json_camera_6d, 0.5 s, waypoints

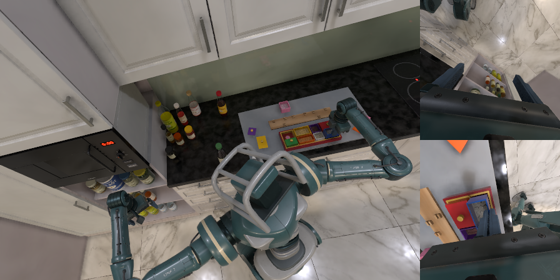R 640 -37 1124, 21 54 82, 13 81 -57, 2. L -294 332 974, 21 53 82, -81 57 -16, 110. Base. Camera 1118, -21 -53 -82
{"right": {"position": [0.640, -0.037, 1.124], "rotation": [0.970, -0.221, -0.099, 0.128, 0.815, -0.565], "gripper": 0.002}, "left": {"position": [-0.294, 0.332, 0.974], "rotation": [0.550, 0.629, -0.549, -0.808, 0.567, -0.159], "gripper": 0.110}, "base": [0.000, 0.000, 0.000]}

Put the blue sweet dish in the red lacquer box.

{"right": {"position": [0.642, -0.031, 1.133], "rotation": [0.970, -0.222, -0.099, 0.128, 0.815, -0.565], "gripper": 0.000}, "left": {"position": [-0.294, 0.332, 0.974], "rotation": [0.550, 0.629, -0.550, -0.808, 0.567, -0.159], "gripper": 0.110}, "base": [0.000, -0.001, -0.001]}
